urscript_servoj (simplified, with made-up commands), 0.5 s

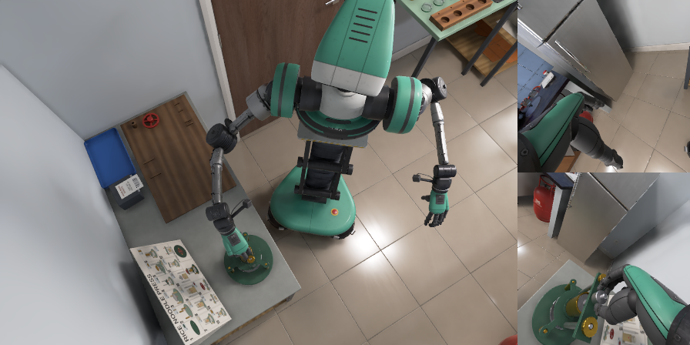R joints 40 47 -27 88 70 -74 -24, 542 -276 289, -1 -1 -100, 75 66 -1, 21, tips 15 30 124, 25 65 126, 7 65 125, -10 40 63, -21 39 57. L joints -57 26 36 126 44 -46 0, 225 441 121, -1 -1 -100, -98 -18 1, 96, tips 15 12 123, 21 -101 126, 4 -106 126, -13 -107 122, -28 -104 102. Torso joints 439. Base. Camera 767 -99 1609, -37 -12 -92, -19 98 -5
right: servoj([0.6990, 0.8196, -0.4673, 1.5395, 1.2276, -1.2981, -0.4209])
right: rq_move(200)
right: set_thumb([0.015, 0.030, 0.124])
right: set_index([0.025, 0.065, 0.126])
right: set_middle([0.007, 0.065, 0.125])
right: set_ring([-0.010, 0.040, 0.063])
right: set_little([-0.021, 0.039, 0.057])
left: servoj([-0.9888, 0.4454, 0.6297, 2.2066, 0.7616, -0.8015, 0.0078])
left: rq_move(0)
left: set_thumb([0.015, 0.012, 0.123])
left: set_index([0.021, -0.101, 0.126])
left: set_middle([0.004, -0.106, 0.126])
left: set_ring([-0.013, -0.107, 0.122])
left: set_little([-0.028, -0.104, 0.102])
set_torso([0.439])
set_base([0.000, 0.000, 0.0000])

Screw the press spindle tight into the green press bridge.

right: servoj([0.6527, 0.7374, -0.5468, 1.7916, 0.4617, -1.5364, 0.8487])
right: rq_move(241)
right: set_thumb([0.016, 0.043, 0.121])
right: set_index([0.023, 0.057, 0.124])
right: set_middle([0.006, 0.058, 0.123])
right: set_ring([-0.009, 0.041, 0.057])
right: set_little([-0.021, 0.040, 0.053])
left: servoj([-0.9870, 0.4463, 0.6288, 2.2056, 0.7602, -0.8023, 0.0086])
left: set_index([0.021, -0.105, 0.125])
set_base([0.000, 0.000, -0.0003])
